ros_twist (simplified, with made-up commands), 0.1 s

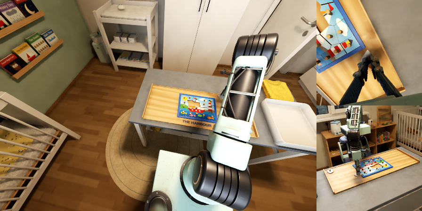R 607 -214 73, 0 0 -100, 97 -23 0, 10. Base. Camera -11 149 726, 54 11 -83, 20 -98 0

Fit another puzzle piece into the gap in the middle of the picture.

twist: {linear: {x: -0.045, y: 0.093, z: 0.007}, angular: {x: 0.00, y: 0.00, z: 1.58}}
gripper: {position: 0.000}
cmd_vel: {linear: {x: 0.000, y: 0.000}, angular: {z: 0.00}}
